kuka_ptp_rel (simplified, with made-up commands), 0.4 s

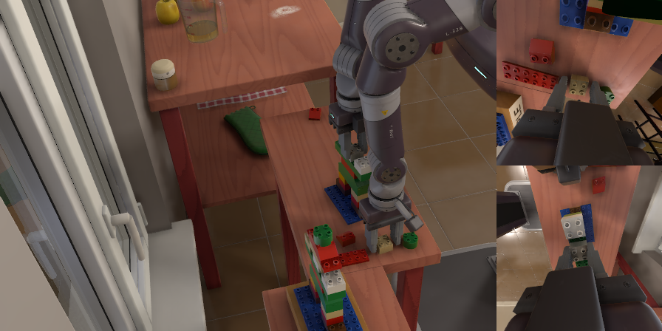R joints -31 41 29 94 0 16 -70, 378 5 921, 0 0 -100, 98 18 0, 30. L joints -6 63 32 91 1 -6 -76, 357 156 781, 0 0 -100, -99 -15 0, 45. Torso joints 830. Base. Camera 656 958 1759, -3 -75 -65, -98 15 -12

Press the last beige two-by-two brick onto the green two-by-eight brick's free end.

R: PTP_REL {A1 0.00, A2 -0.07, A3 0.01, A4 0.06, A5 -0.01, A6 0.00, A7 0.01}
R: GRIP(0.0)
L: PTP_REL {A1 -0.02, A2 -0.13, A3 0.07, A4 0.15, A5 0.07, A6 -0.06, A7 -0.06}
L: GRIP(20.3)
